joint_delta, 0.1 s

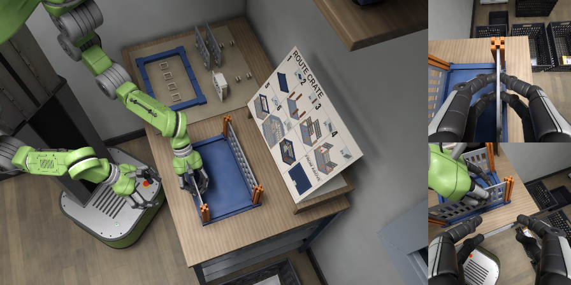R joints -15 -55 84 88 39 -98 106, 468 -56 204, 52 30 -80, 50 -87 0, 58, tips 18 -36 146, 18 37 147, -18 37 146, -18 -37 146. L joints -12 -26 73 60 39 -92 88, 563 42 129, 45 -31 -84, -65 -75 -7, 0, tips 18 5 146, 18 -9 145, -18 -7 147, -18 7 146. Torso joints 736. Base. Camera 852 -290 1268, -26 40 -88, 86 52 -2

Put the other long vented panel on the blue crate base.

R500500500500500500500501t500501500i500500500m500500500r500500500 L498499489499492517493501t500483491i500527484m500530481r500472484 B500500500
